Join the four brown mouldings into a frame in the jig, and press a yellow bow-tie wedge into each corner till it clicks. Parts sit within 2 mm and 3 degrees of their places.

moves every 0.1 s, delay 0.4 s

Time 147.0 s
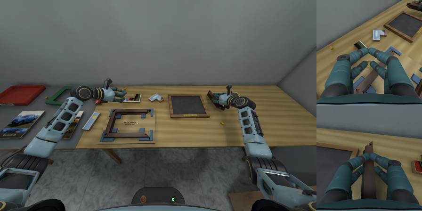C548 R600626386485553583598500518000t519495631i519508631m481519631r481482631e589603266 L446609371558558558571500429000t519505630i519492631m481489631r481509631e394593266 E500548

R428500475500505501500
R429501476501505501500
R429501476500505500500
R430501476500505500500e452510483
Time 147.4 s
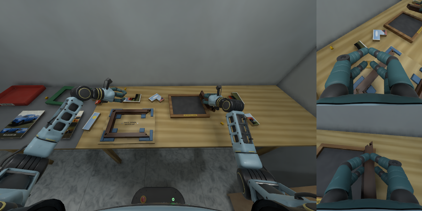C548 R576623377491554584599499512000t519495630i519508630m481519631r481482631e578613257 L446609371558558558571500429000t519505630i519492631m481489631r481509631e395593266 E500548

R433500476500505500500e453506484
R440500478501505500500t500502499e458503484
R447500481500504500500
R459500485500503500500
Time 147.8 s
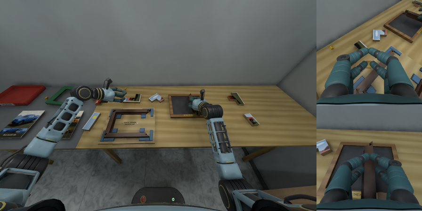C548 R554624371495553584600500506000t519495631i519508630m481519631r481482631e566617252 L446609371558558558571500429000t519505630i519492631m481489631r481509631e395593267 E500548

R470499489
R483500493
hold
hold
